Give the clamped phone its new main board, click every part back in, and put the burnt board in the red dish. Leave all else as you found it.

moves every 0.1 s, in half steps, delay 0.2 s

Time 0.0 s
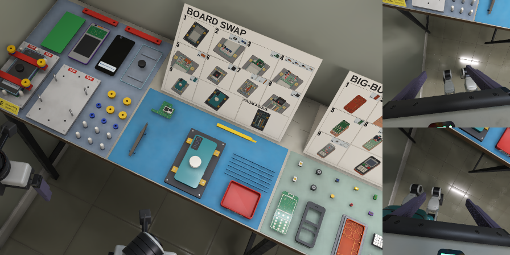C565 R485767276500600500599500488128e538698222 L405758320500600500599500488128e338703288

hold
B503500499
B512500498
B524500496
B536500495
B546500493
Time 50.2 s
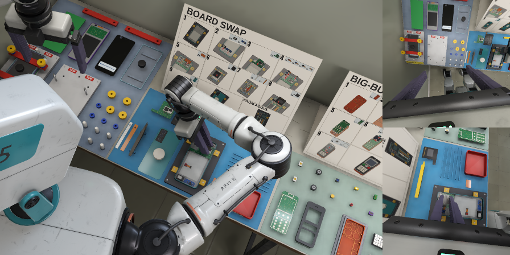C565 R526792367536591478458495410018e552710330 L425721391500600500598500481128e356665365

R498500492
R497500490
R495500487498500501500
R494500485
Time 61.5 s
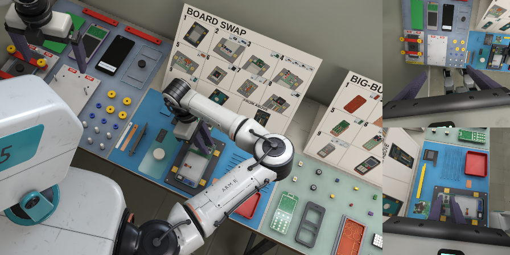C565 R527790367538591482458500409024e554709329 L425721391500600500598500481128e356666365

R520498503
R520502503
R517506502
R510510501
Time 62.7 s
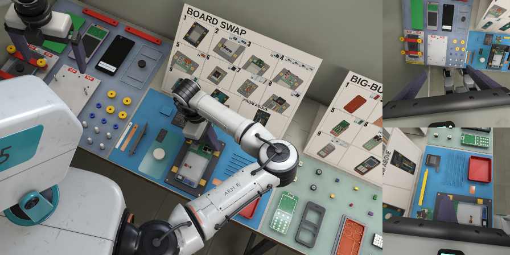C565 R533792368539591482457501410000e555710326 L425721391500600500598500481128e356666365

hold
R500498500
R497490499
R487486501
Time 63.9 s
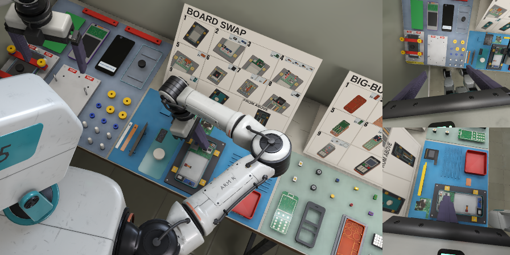C565 R524790368539591482458501409000e551709331 L425721392500600500598500481128e356665365

R500512500
R500510500
R500506500
R500504500
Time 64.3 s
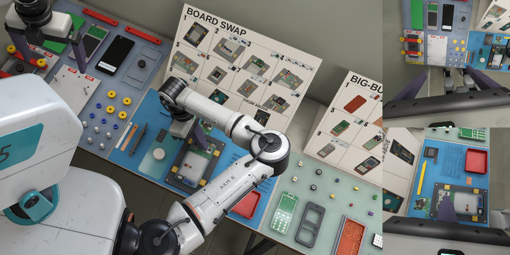C565 R524791368538591482457500410000e551710332 L425721391500600500598500481128e356665365

hold
R501500497
R500500496
hold
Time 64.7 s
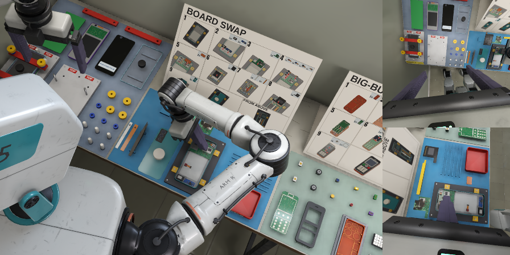C565 R524792368538591482457500409000e551710331 L425721391500600500598500481128e356665365

hold
R500494500
R500488500
R500490500
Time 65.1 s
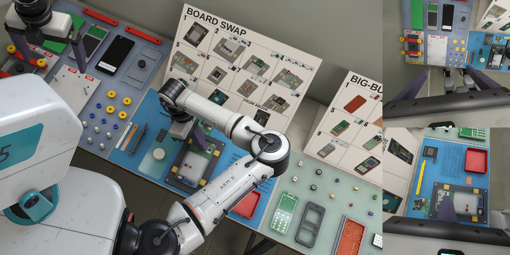C565 R524791368538591482457500410000e551710331 L425721391500600500598500481128e356665365

hold
hold
R494496510502500499500
R489492518505500497500
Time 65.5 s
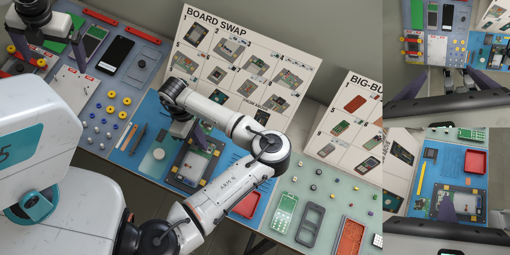C565 R524790368538591482457500410000e552709331 L425721391500600500598500481128e356665365

R488496520
R489504518
R494510510
R498512504
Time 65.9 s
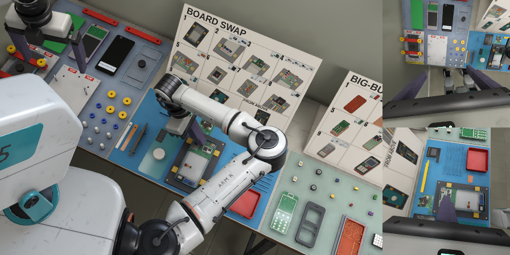C565 R521789372540590484457503410000e549709334 L425721391500600500598500481128e356665365

R500512500
R500510500
hold
R503508501
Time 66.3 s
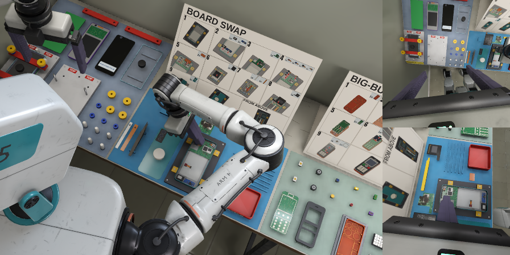C565 R521791372540590484457503410000e548710335 L425721391500600500598500481128e356665365

hold
hold
R503494501
R501482497500500500512
R494476478
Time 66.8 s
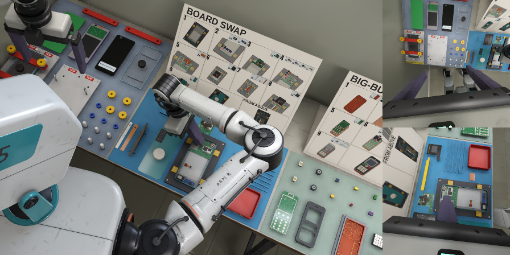C565 R521791372540590484457503410000e549710335 L425721391500600500598500481128e356665365

R488480454498500501500
R483490434497500502500
R479500422497500502500
R481510430e513502483
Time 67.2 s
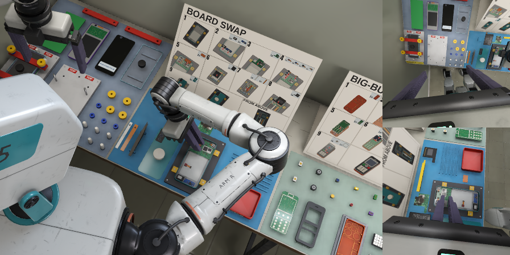C565 R519787363539591484458502409012e552708331 L425721391500600500598500481128e356665365

R488516450497500502500e505500493
R494510473e501504497
R498504492
hold
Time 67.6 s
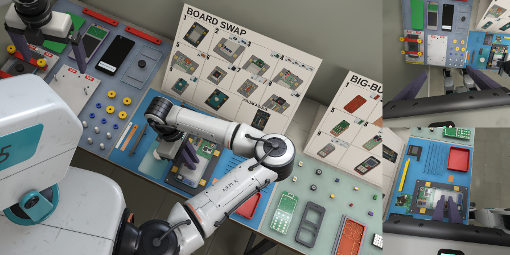C565 R516789352538591483458500409012e554709329 L425720391500600500598500481128e356665365

hold
R500508500499504498500
R501516497499506498500
R501516497
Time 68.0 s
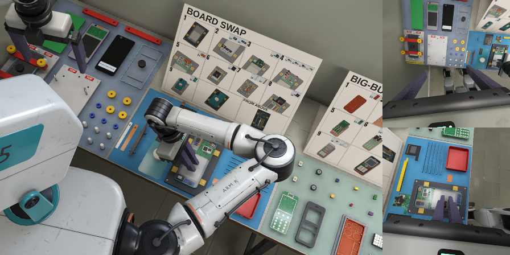C565 R516790352538591482457500410012e553709329 L425721391500600500598500481128e356665365

R500510500
hold
R500502500
R500502500501500502497
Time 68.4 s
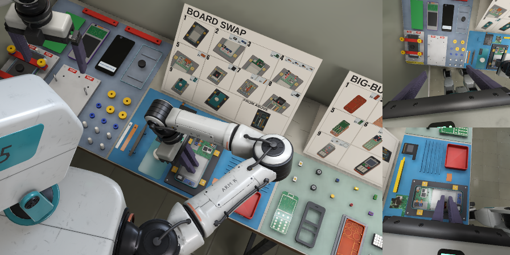C565 R516792351538590481455500410012e553711329 L425721391500600500598500481128e356665365

hold
hold
hold
hold
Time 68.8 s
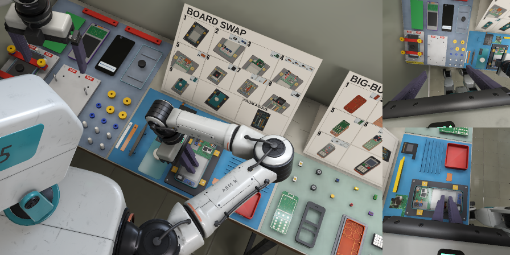C565 R516793351537591481455500410012e553711329 L425721391500600500598500481128e356665365

R500500500500500500497
hold
hold
hold
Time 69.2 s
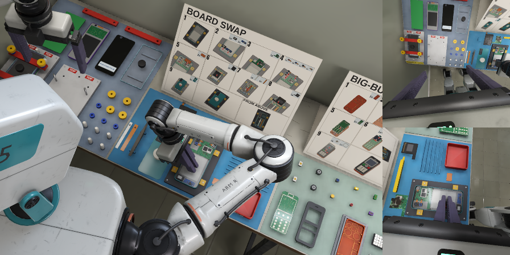C565 R516793351537591481455500410006e553711329 L425721391500600500598500481128e356665365

hold
R500496500500500500508
R500490500
R500484500
R501480502
R507482517502500496500
R514486533507498496500
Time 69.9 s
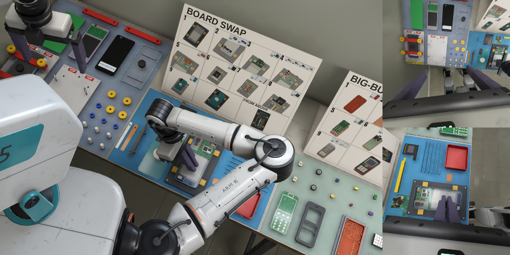C565 R516790352537591481456500410006e554709328 L425721391500600500598500481128e356665365

R520492548510498494500
R525500557512498493500
R523508549510496494500
R517514534510496497500
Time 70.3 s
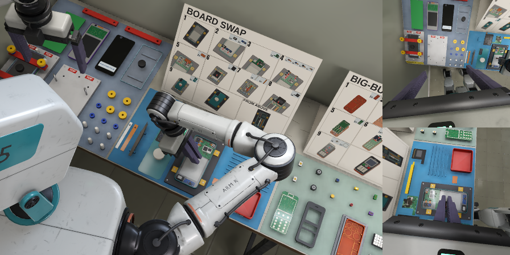C565 R519787360541590487456507410006e553708330 L425721391500600500598500481128e356665365

R508516518
R503516505
R500512500
R500506500
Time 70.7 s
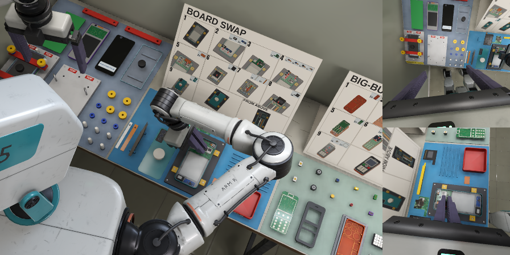C565 R522790366543590492458512410006e553710330 L425721391500600500598500481128e356665365

R500504500
R500502500500500500510
R500500500500500500506
hold
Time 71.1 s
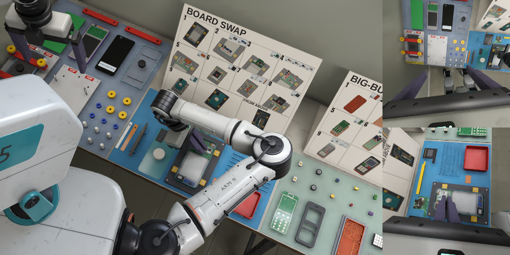C565 R522792366543590492458512410006e552710330 L425721391500600500598500481128e356665365

hold
hold
hold
hold
